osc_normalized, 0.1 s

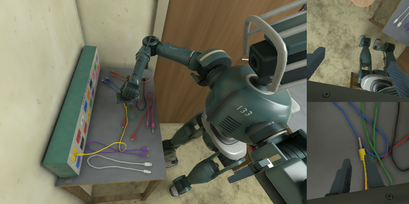R 431 -314 78, 0 -48 -88, -100 2 -2, 24. L 339 279 445, 0 0 -100, 0 -100 0, 110. Base. Camera 560 215 740, -33 -56 -76, -93 34 15

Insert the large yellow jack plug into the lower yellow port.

[-0.007, -0.007, -0.051, 0.000, 0.000, 0.000, 0.57, 0.000, 0.000, 0.000, 0.000, 0.000, 0.000, -1.00, 0.000, 0.000, 0.000]
